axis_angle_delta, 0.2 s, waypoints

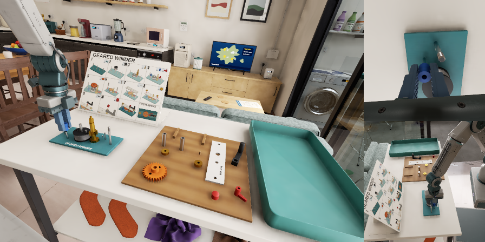R 436 250 63, 0 0 -100, 97 24 0, 17. Camera 100 -329 406, 82 33 -46, 42 -90 10

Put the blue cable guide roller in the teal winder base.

position: 0.0 0.0 -0.3; gripper: 0.9
